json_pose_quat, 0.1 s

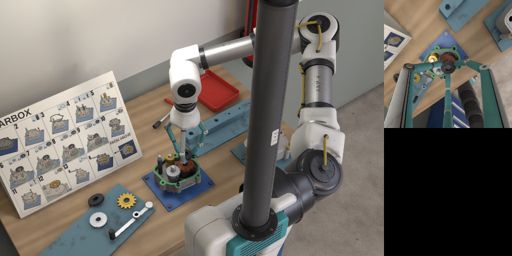R 441 -129 134, 0 0 -100, -94 -35 0, 34, tips 0 -24 199, 21 12 199, -20 11 199. Base. Camera -408 406 1342, 56 -37 -74, -54 -84 1
{"arm": {"position": [0.441, -0.129, 0.134], "rotation": [0.001, -0.822, 0.570, 0.000], "gripper": 0.034, "thumb": [0.000, -0.024, 0.199], "index": [0.021, 0.012, 0.199], "middle": [-0.020, 0.011, 0.199]}, "base": [0.000, 0.000, 0.000]}

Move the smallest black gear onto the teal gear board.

{"arm": {"position": [0.437, -0.095, 0.162], "gripper": 0.019, "thumb": [0.000, -0.019, 0.197], "index": [0.014, 0.007, 0.197], "middle": [-0.013, 0.008, 0.197]}}
